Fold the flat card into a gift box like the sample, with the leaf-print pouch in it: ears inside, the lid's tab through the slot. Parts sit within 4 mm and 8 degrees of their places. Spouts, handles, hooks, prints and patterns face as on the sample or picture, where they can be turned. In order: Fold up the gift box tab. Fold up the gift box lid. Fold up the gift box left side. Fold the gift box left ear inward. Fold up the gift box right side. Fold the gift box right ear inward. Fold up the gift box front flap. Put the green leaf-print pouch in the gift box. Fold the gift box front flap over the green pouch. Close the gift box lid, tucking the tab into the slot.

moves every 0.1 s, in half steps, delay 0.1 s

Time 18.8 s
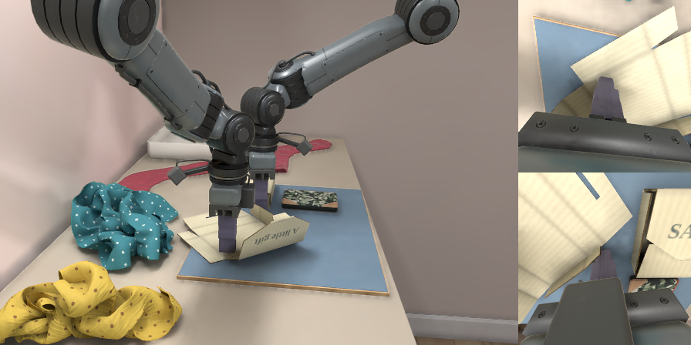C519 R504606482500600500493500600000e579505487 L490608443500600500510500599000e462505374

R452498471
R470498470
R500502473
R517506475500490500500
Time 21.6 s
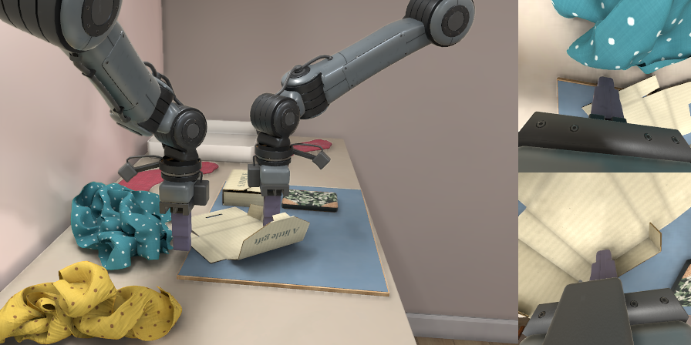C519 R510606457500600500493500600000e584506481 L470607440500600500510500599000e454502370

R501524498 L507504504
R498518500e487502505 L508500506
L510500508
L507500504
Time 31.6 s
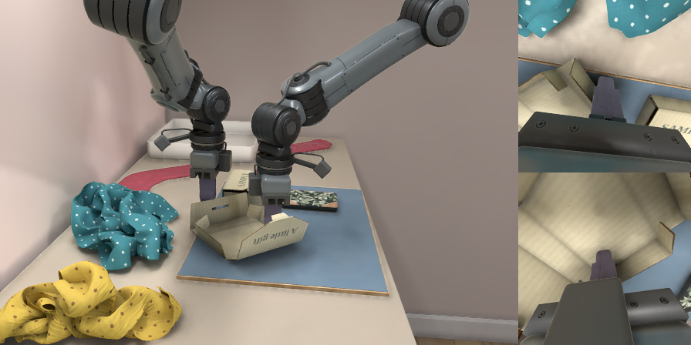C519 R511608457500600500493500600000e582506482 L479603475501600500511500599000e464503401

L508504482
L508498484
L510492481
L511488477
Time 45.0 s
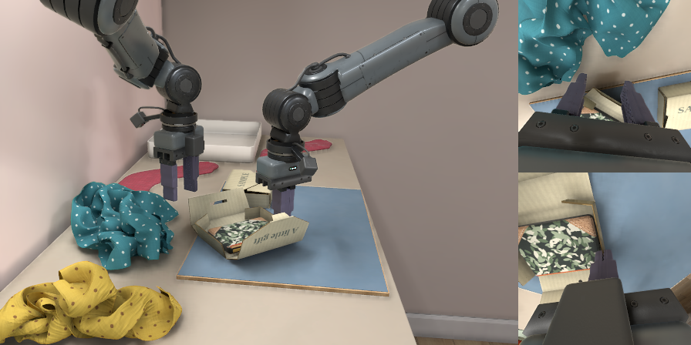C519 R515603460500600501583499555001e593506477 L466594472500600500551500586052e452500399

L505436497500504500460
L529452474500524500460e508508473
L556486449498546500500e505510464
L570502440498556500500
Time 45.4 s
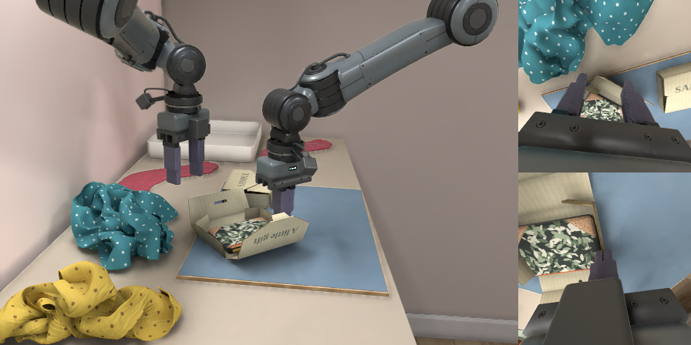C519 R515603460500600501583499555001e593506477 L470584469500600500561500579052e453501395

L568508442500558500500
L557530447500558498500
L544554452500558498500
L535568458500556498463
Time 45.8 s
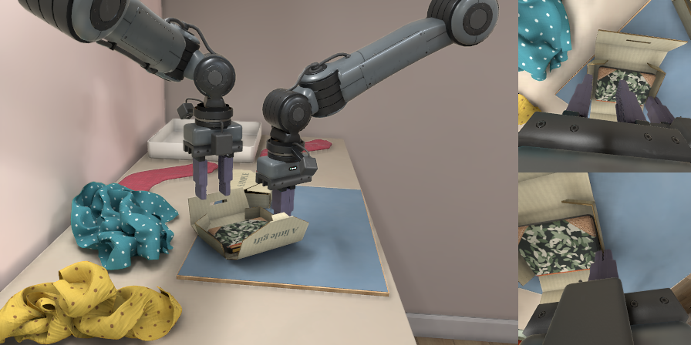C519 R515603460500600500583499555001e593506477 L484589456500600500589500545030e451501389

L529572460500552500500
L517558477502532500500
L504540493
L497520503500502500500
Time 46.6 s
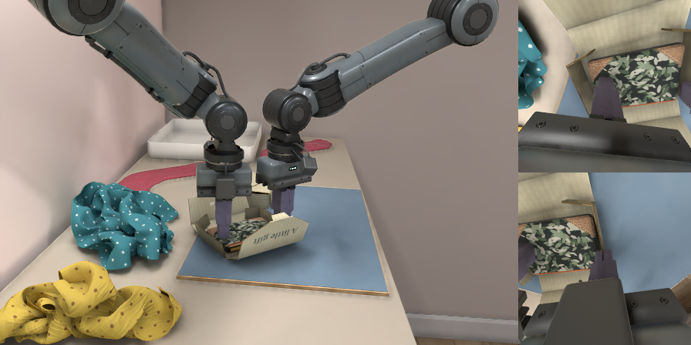C519 R515603460500600500583499555001e593506477 L488605451500600500599500515000e449500392

L497474503500496500500
L497452505500480500500
L496432509500462500500
L495424512500454500500e519514469
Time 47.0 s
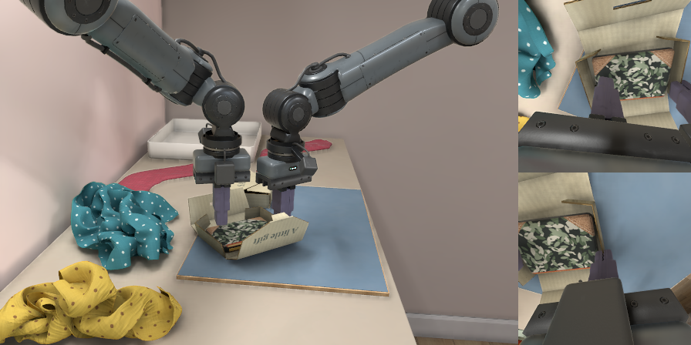C519 R515603460500600500583499555001e593506477 L487597452500600500597500525000e448499390

L487428515500454500500e529516476
L468458528500454500500
L450486547500452500500
L442498556498452500500
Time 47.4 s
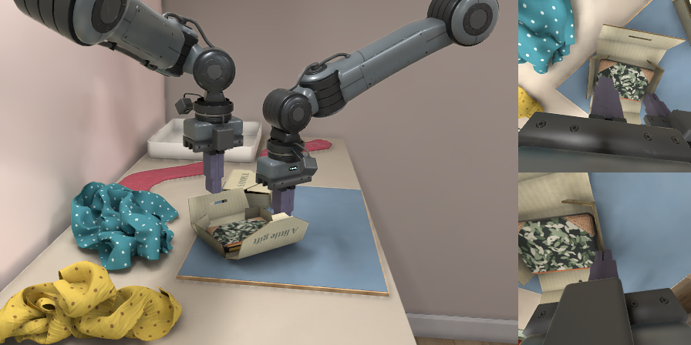C519 R515603460500600500583499555001e593506477 L482585457500600501582500557000e452502386

L442500556498454500500
L442500556500454500500
L444506551500458500540
L466534531500474500540
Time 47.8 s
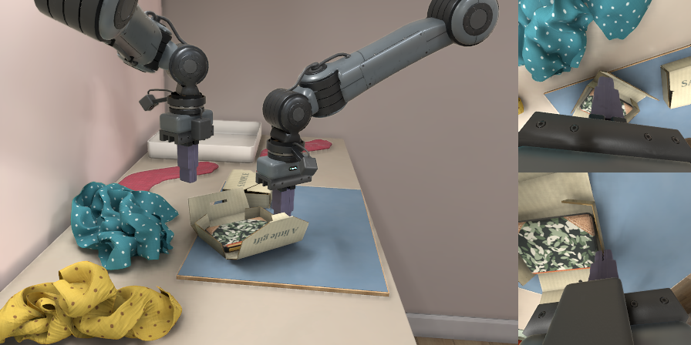C519 R515603460500600500583499555001e593506477 L469585470501600500557500582000e453501394

L490560511500492502540
L500546500500500502540
L500514500502500501540
L500500498502500500534
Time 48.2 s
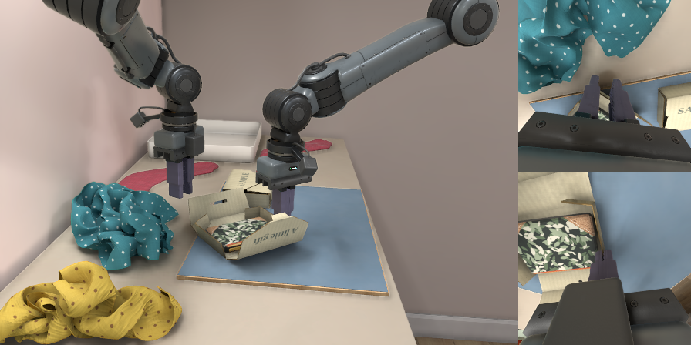C519 R515603460500600500583500555001e593506477 L466594472500600499550500586026e453500399

hold
hold
hold
L503524497
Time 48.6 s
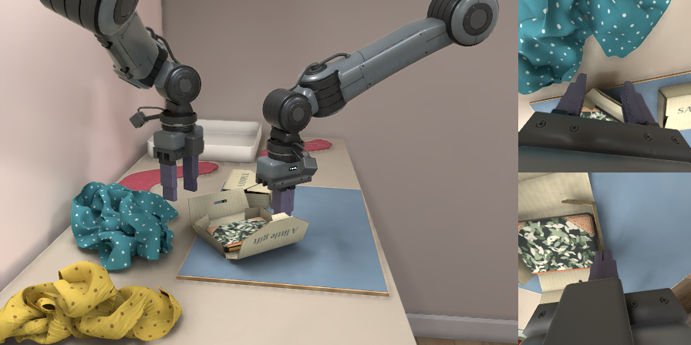C519 R515603460500600500583500555001e593506477 L466594472500600500550500586053e453500398

L506548492
L508556492500502502500
L508550490
L512530483
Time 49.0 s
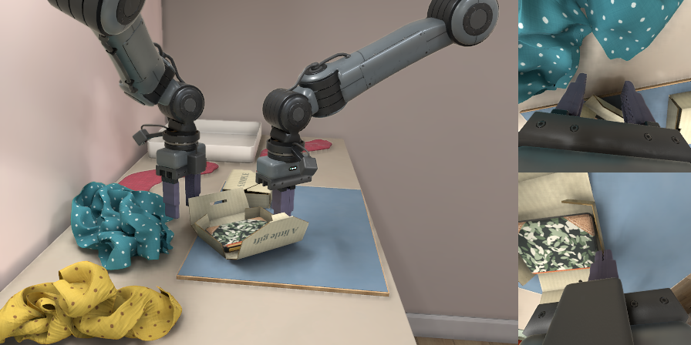C519 R515603460500600500583500555001e593506477 L467603471500600500551500586053e454500400

L518508473
L520498470
L520498470501500498500
L517496477512500491500
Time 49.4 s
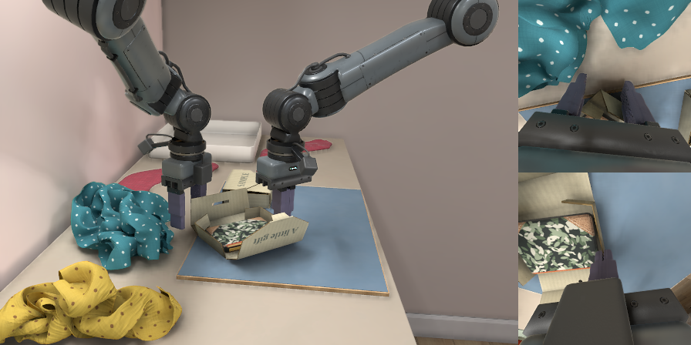C519 R515603460500600500583500555001e593506477 L471605466500600500551500586053e454501397

L510492483523500486500
L510492483529500483500
L513494485531502482500
L513496485529502483500
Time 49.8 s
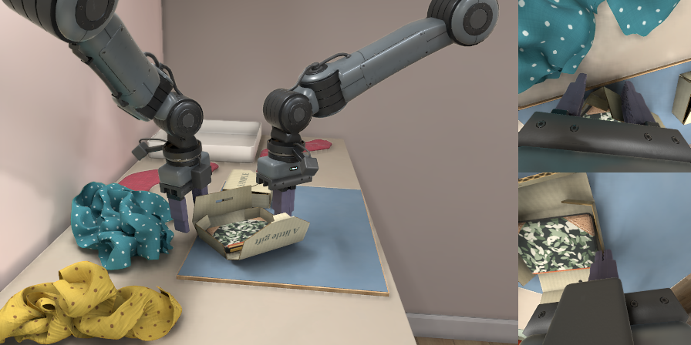C519 R516603460500600500583499556001e593506477 L473604462510598518549479585053e449501384

L515494484525502484500e494496442
L515490484519502487500
L515488484516502490486
L515484492
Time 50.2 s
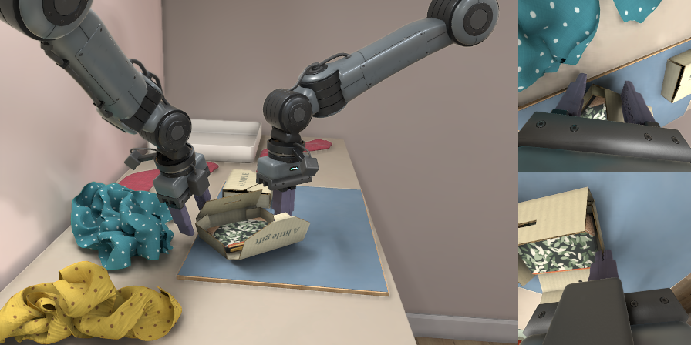C519 R516603460500600500583499556001e593506477 L475602459520591535546459579053e447500371

L514484497
L510490500
L507498494
L504502491500504500500
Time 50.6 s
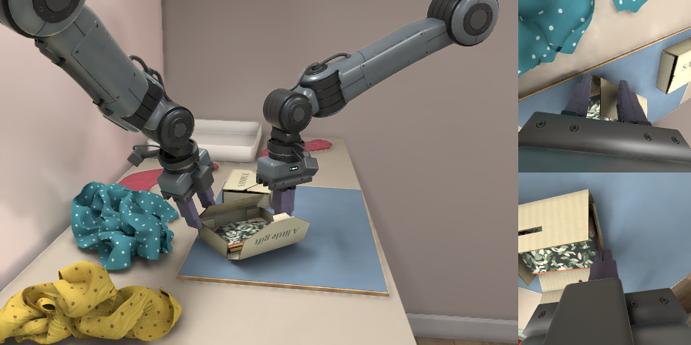C519 R515603460500600500583499556001e593506477 L478599459522590537546457577039e446499367

L504504493498510500500
L503504497484526510500
L502504500469544524500
L499500506461558541500
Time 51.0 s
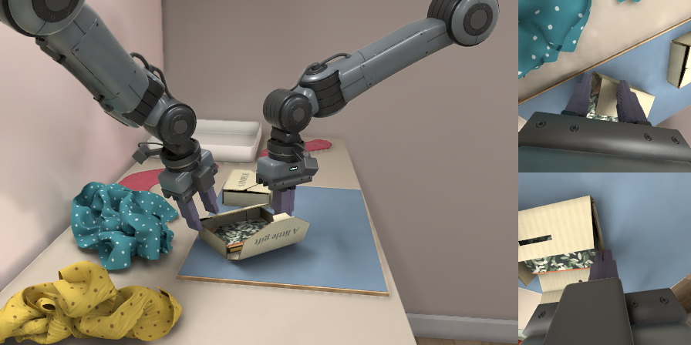C519 R515603459500600501583499556001e593506477 L479600457521594527559466573039e445499370

L498498511458568547500
L498496517475570533500
L498498517493562514500
L497506505497536503500
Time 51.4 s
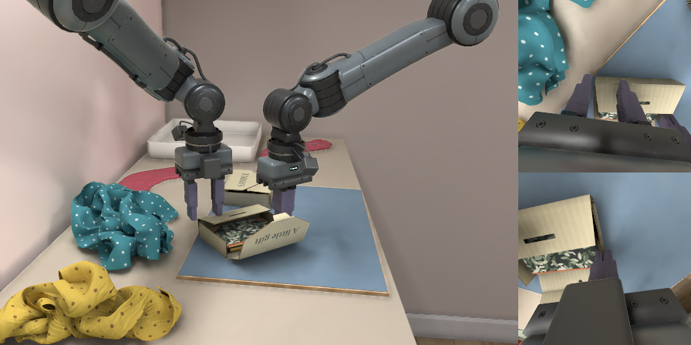C519 R516603460500600501583499556001e593506477 L479599460500600501592499538039e447499394

L498510500498512500500
L498510499
hold
hold
L502506491
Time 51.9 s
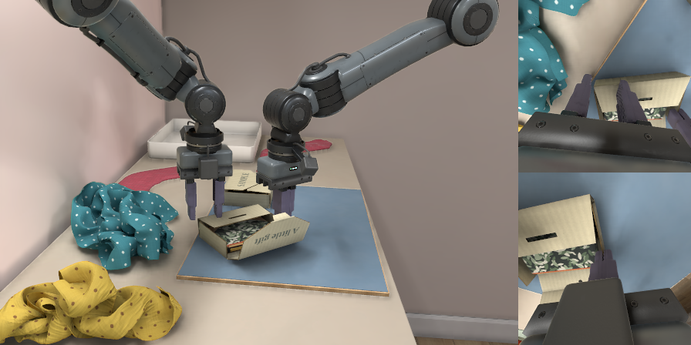C519 R516603460500600501583499556001e593506477 L479600461500600500596500528039e447497398

L506506484
hold
hold
hold
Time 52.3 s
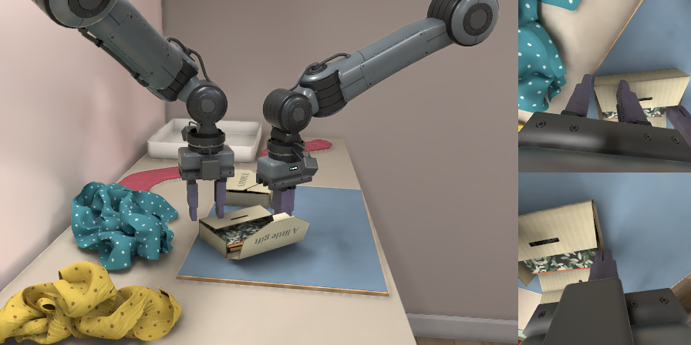C519 R516603460500600501583499556001e593506477 L480600459500600500596500528039e446498396

R500502500500502500515
hold
hold
hold
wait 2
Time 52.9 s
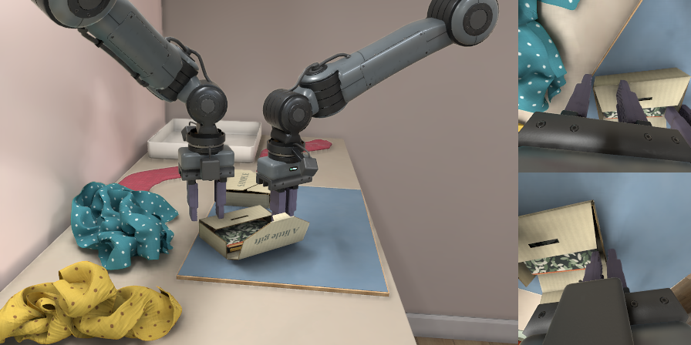C519 R516603460501600501583499555016e593506477 L480600459500600500596499528039e446498396

R500496498
R501480498
R511466495500496500484
R546470495500474500500
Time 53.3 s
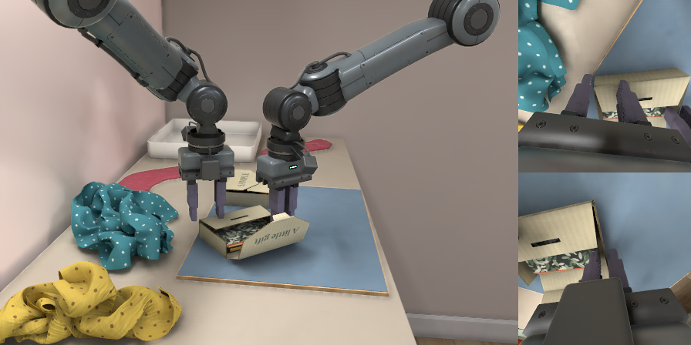C519 R515601460500600501584499555016e594506476 L480600459500600500596499528039e446498396

R576484492500454500500
R580496466500444500500
R564504435498442500500e507482554
R545508417498444500500
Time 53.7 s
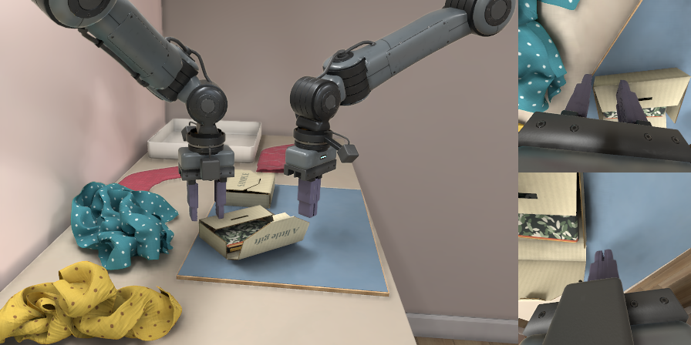C519 R529597456500600501564499577000e603501485 L480600459500600500596500528039e446498396

R523508416500444500500
R478510427500444498500
R440510447500448498500
R450504471500468500500
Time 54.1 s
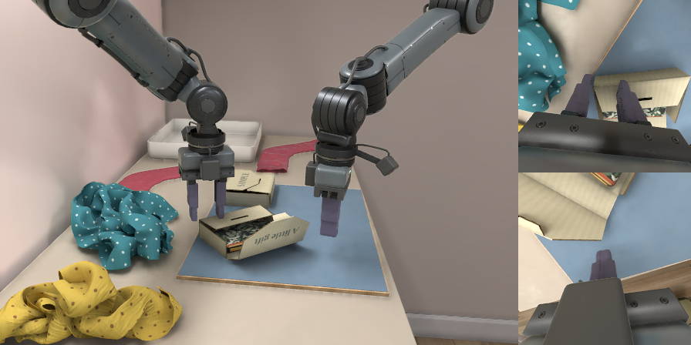C519 R533599439500600501525500597000e595502489 L480600459500600500596500528039e446498396

hold
hold
R500500498
hold
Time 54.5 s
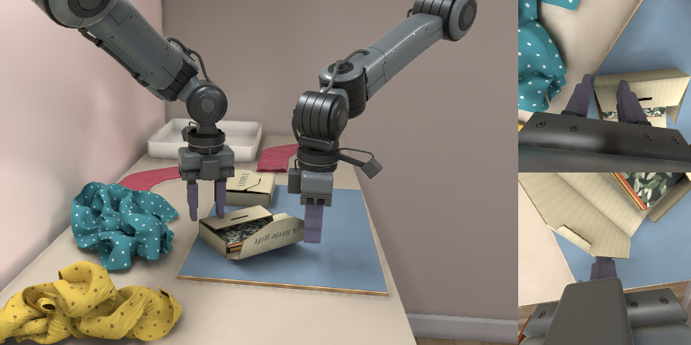C519 R527599436500600501511499599000e589504487 L480600459500600500596499528039e446498396

hold
R500500498
hold
R500500498
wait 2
R490500509
R478500520498498499500
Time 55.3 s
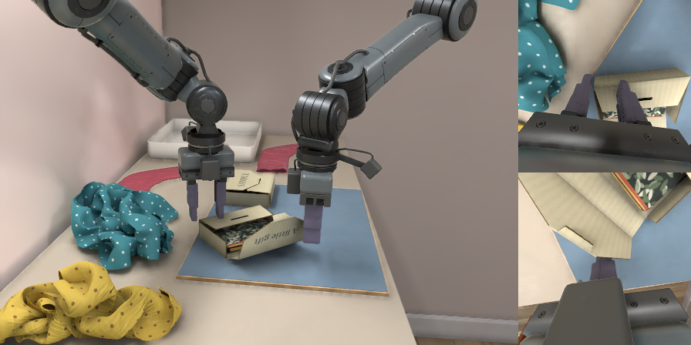C519 R526599435500600500511500599000e588504487 L480600459500600500596499528039e446498396

R471500526
R473500525500500500500
R478494526
R482488527e497498505
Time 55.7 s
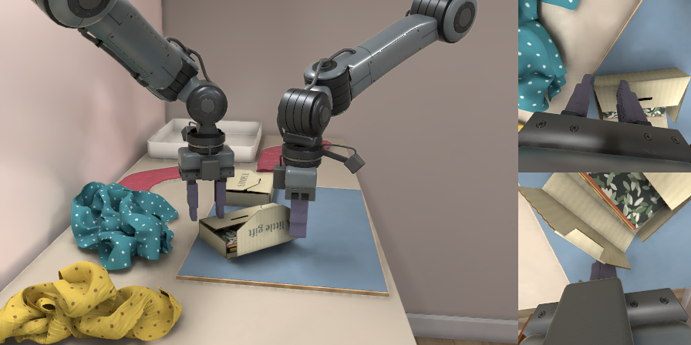C519 R520599441500600500510500599000e587505485 L480600459500600500596499528039e446498396

R483490525e495498505
R483496525
R487502522
R488504519
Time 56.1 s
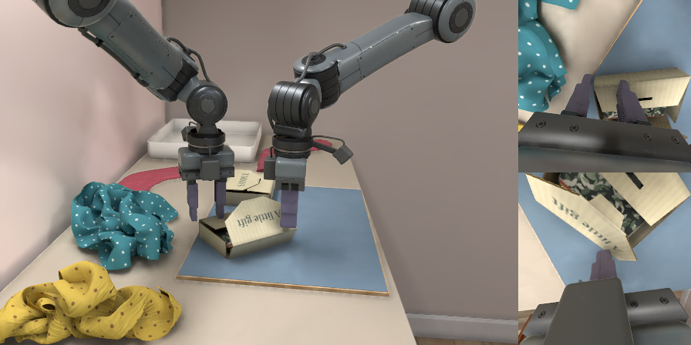C519 R517597446500600500510500599000e587505486 L480600459500600500596499528039e446497396

R490504517
R491506513
hold
R499502502
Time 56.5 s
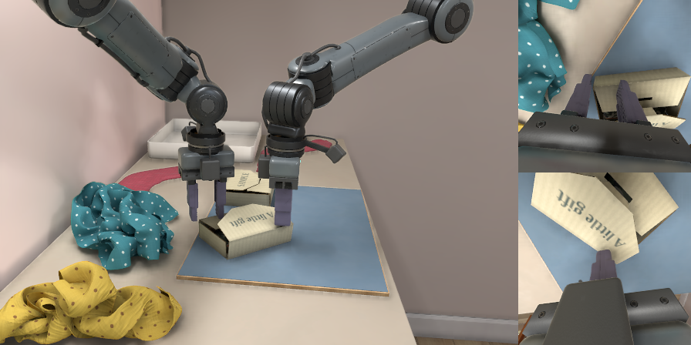C519 R515598450500600500510500599000e586505486 L480600459500600500596499528039e446497396

hold
hold
R500504500
R499504502
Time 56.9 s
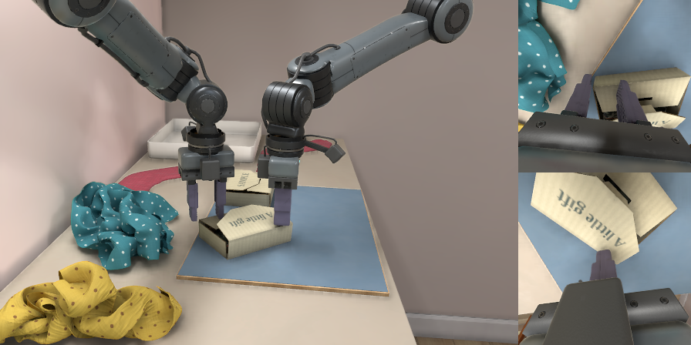C519 R514598450500600500510500599000e586505486 L480600459500600500596499528039e446497396

R499506502
R499506502
hold
R500504500
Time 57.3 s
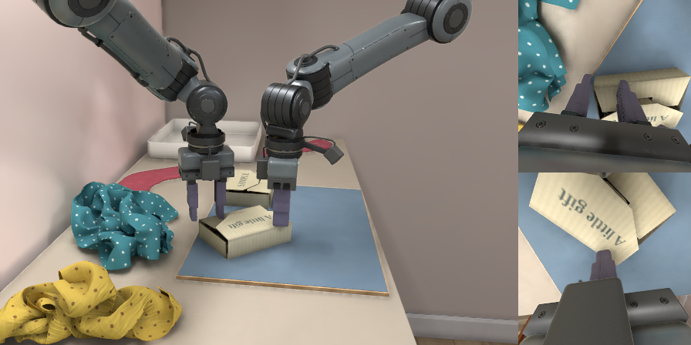C519 R514599450500600500511500599000e585505486 L480600459500600500596499528039e446497396

R500510500
R502514500
hold
hold
R501502498
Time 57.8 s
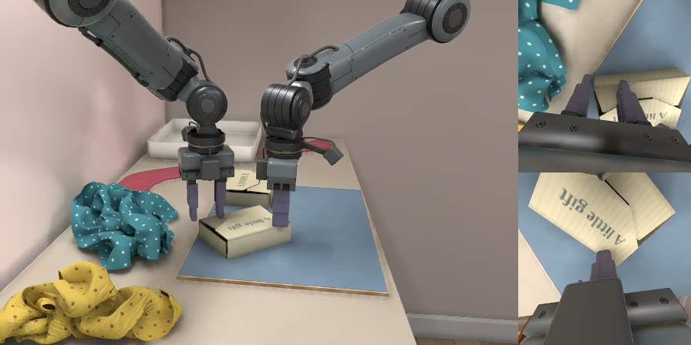C519 R514599451500600500511500599000e585505486 L480600459500600500596500528039e446497396

R502494500
R502492500
hold
hold
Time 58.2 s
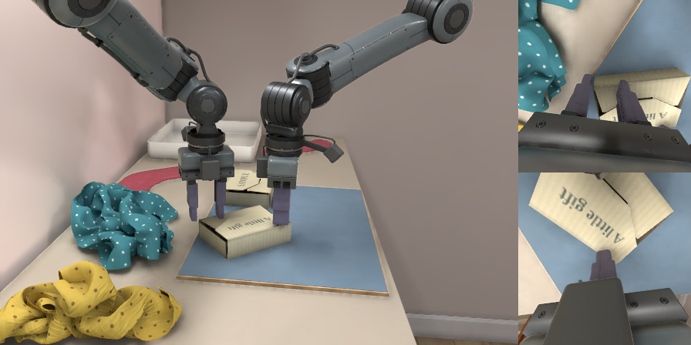C519 R514598451500600500511500599000e585505486 L480600459500600500596499528039e446497396

hold
R501490496500500500540 L499498496
R503478495500500500540 L497486497499500502540
R509464496500500500540 L492466500500500500540
R520452497500500500540 L481450505500500500540
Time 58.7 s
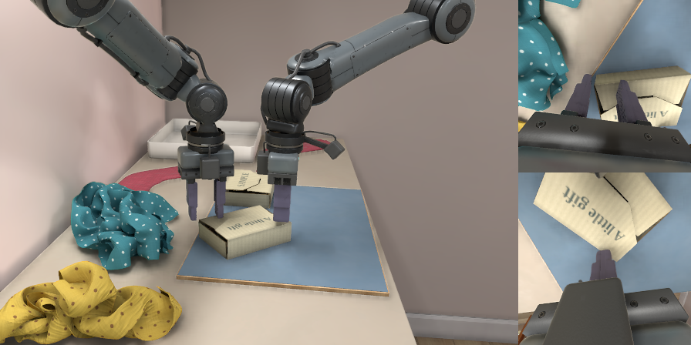C519 R514596450500600500510500599000e587505486 L479598458500600500596500528039e446497396

R533442498500500500540 L464440503500500500540
R543436500500500500540 L453436501500500500540
R546442501500500500540 L449442500500500500540
R539454501500500498537 L457454500500500500529e481490490
